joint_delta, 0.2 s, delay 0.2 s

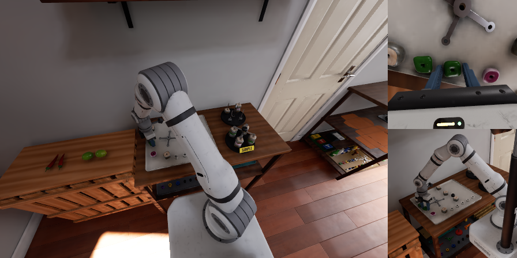R joints -32 38 102 0 40 100, 519 285 878, 0 0 -100, -93 -38 0, 42. Torso joints 497. Base. Camera 1 133 1527, 65 -14 -74, -22 -98 0

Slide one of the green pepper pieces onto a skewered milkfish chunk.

R500500499500501500494 B500500500
